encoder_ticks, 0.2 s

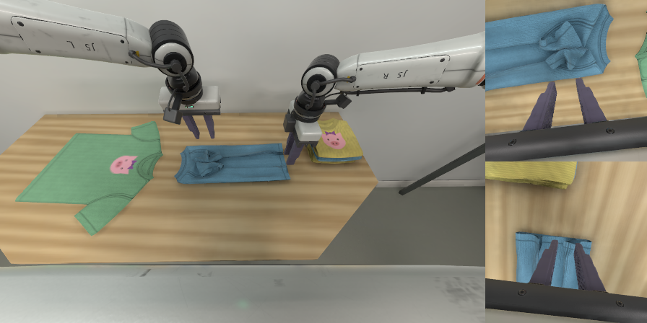R joints 107 33 -117 99 -78 70 -31, 466 -153 845, 0 0 -100, -100 -3 0, 30. L joints 115 28 -117 101 -84 67 -108, 510 118 904, 24 1 -97, -3 100 0, 36. Torso joints 303. Base. Head 0 54. Camera 143 0 1263, 59 0 -81, 0 -100 0
3269,2419,712,3177,1163,2849,1700,30,3359,2364,715,3201,1090,2812,815,36,303,0,0,2048,2048,2663

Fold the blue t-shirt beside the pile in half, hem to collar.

3267,2413,715,3172,1164,2850,1695,30,3357,2356,718,3195,1092,2813,817,36,303,0,0,2042,2049,2663
